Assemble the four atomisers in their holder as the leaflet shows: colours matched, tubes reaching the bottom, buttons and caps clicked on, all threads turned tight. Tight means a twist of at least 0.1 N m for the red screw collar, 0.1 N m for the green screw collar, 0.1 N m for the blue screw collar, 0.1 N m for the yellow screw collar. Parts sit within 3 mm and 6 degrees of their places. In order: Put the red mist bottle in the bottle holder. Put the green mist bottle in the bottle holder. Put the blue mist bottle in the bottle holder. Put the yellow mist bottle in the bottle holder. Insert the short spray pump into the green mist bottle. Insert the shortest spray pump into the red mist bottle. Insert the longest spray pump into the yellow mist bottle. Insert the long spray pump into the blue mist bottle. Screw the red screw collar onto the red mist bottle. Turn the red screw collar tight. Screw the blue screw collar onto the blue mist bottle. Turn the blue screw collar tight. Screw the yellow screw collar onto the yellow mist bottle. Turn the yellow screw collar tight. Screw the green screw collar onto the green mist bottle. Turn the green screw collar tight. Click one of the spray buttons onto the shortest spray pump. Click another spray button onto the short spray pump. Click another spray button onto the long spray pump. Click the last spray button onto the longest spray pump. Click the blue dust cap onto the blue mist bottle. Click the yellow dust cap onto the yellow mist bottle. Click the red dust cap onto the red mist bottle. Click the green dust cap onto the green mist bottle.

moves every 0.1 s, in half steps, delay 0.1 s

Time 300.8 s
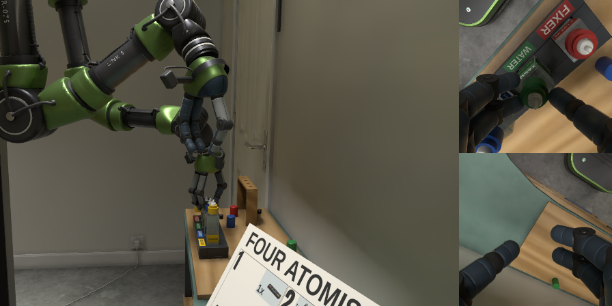C509 R490528440500600500431500572028t500477645i512522646m488522647e404517455 L488580531500600500568500574023t500520644i512478648m488483646e399515557

L497488501i500499499
L497468501
L499444508500494500500
L502424520497484501500t500501501m500498500
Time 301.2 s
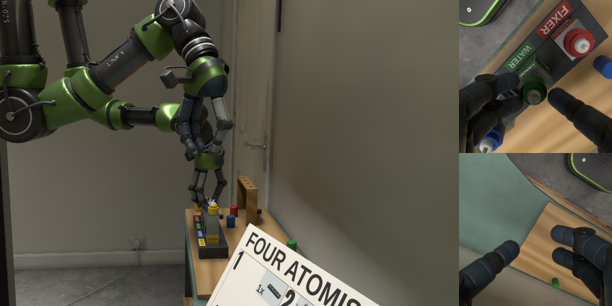C509 R490528440500600500431500572028t500477645i512522646m488522647e404517455 L488578531500600500567500574023t500520644i512477647m488482646e399515557

L508434547497472501500t500502501m500497500
L514464578495464503500t500503501i500501500m500497501
L520502606495458503500m500497501
L521532616495456503500t500502501
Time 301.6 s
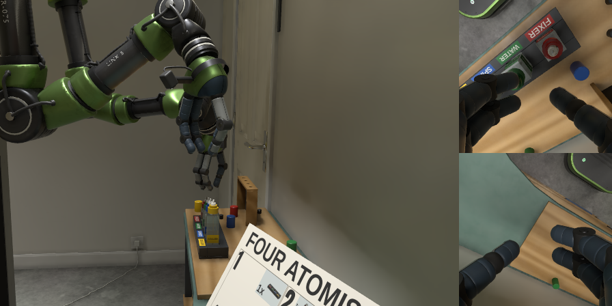C509 R490528440500600500431500572028t500477645i512522646m488522647e404517455 L490568540500600498554502584027t500522645i512477647m488479646e400515558

L521548616497456501500
L520556614497458501500
L518558605497460501500
L517562590497462501500
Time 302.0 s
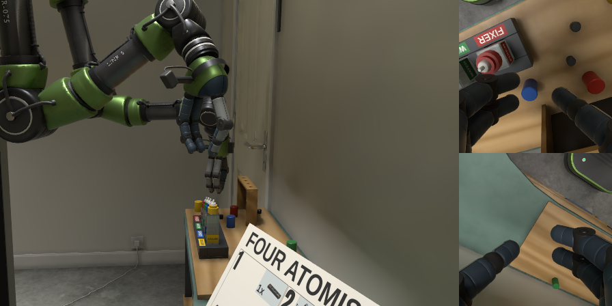C509 R490528440500600500431500572028t500477645i512522646m488522647e404517455 L494577560499600495531506595029t500524645i512478647m488478647e403515560

L512560567498468499500
L505556542500478500500
L501542521500486500500
L499524508
